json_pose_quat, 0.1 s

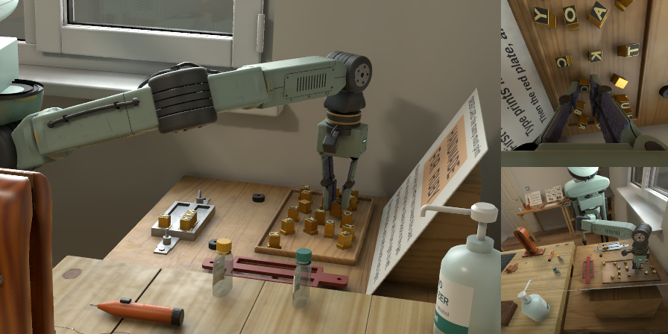R 821 101 42, 0 0 -100, -92 39 0, 17. Base. Camera 635 -1395 585, 1 95 -31, 100 0 4
{"arm": {"position": [0.821, 0.101, 0.042], "rotation": [0.001, -0.550, 0.835, 0.000], "gripper": 0.017}, "base": [0.000, 0.000, 0.000]}

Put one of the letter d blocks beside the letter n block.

{"arm": {"position": [0.821, 0.101, 0.065], "gripper": 0.011}}
